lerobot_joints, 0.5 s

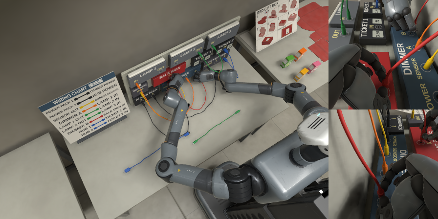R joints 45 41 -68 72 16 4 -6, 732 -93 43, 79 6 -62, 10 97 23, 0, tips 16 34 107, 25 55 110, 6 45 63, -14 43 56. L joints 43 47 -52 93 42 -20 -32, 728 97 152, 78 -1 -62, -16 96 -21, 0, tips 16 -34 108, 25 -56 109, 6 -45 64, -14 -43 57. Torso joints 642. Base. Camera 122 504 1279, 37 -22 -90, -50 -86 0
{"right_j1.pos": 44.5, "right_j2.pos": 41.2, "right_j3.pos": -67.8, "right_j4.pos": 71.7, "right_j5.pos": 15.7, "right_j6.pos": 3.9, "right_j7.pos": -6.4, "right_grip.pos": 0, "right_thumb_x.pos": 16.3, "right_thumb_y.pos": 33.8, "right_thumb_z.pos": 107.4, "right_index_x.pos": 24.7, "right_index_y.pos": 55.4, "right_index_z.pos": 109.6, "right_middle_x.pos": 5.6, "right_middle_y.pos": 45.1, "right_middle_z.pos": 63.3, "right_ring_x.pos": -13.5, "right_ring_y.pos": 42.6, "right_ring_z.pos": 56.0, "left_j1.pos": 42.8, "left_j2.pos": 47.4, "left_j3.pos": -52.2, "left_j4.pos": 93.1, "left_j5.pos": 42.2, "left_j6.pos": -19.6, "left_j7.pos": -32.0, "left_grip.pos": 0, "left_thumb_x.pos": 16.3, "left_thumb_y.pos": -34.1, "left_thumb_z.pos": 107.9, "left_index_x.pos": 24.7, "left_index_y.pos": -55.6, "left_index_z.pos": 109.5, "left_middle_x.pos": 5.6, "left_middle_y.pos": -44.6, "left_middle_z.pos": 63.8, "left_ring_x.pos": -13.6, "left_ring_y.pos": -43.1, "left_ring_z.pos": 56.9, "t1.pos": 641.8, "forward.pos": 0.0, "left.pos": 0.0, "turn_left.pos": 0.0}

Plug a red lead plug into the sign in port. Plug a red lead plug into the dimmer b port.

{"right_j1.pos": 46.3, "right_j2.pos": 40.0, "right_j3.pos": -69.4, "right_j4.pos": 68.6, "right_j5.pos": 16.7, "right_j6.pos": 5.3, "right_j7.pos": -6.0, "right_grip.pos": 0, "right_thumb_x.pos": 19.7, "right_thumb_y.pos": 47.7, "right_thumb_z.pos": 100.4, "right_index_x.pos": 23.7, "right_index_y.pos": 41.4, "right_index_z.pos": 100.5, "right_middle_x.pos": 5.6, "right_middle_y.pos": 45.1, "right_middle_z.pos": 63.7, "right_ring_x.pos": -13.5, "right_ring_y.pos": 43.1, "right_ring_z.pos": 56.3, "left_j1.pos": 45.1, "left_j2.pos": 47.2, "left_j3.pos": -54.1, "left_j4.pos": 90.7, "left_j5.pos": 44.9, "left_j6.pos": -18.3, "left_j7.pos": -33.7, "left_grip.pos": 0, "left_thumb_x.pos": 20.2, "left_thumb_y.pos": -48.0, "left_thumb_z.pos": 100.9, "left_index_x.pos": 23.7, "left_index_y.pos": -42.5, "left_index_z.pos": 100.4, "left_middle_x.pos": 5.6, "left_middle_y.pos": -45.1, "left_middle_z.pos": 63.2, "left_ring_x.pos": -13.6, "left_ring_y.pos": -43.1, "left_ring_z.pos": 57.0, "t1.pos": 641.8, "forward.pos": 0.0, "left.pos": 0.0, "turn_left.pos": 0.0}
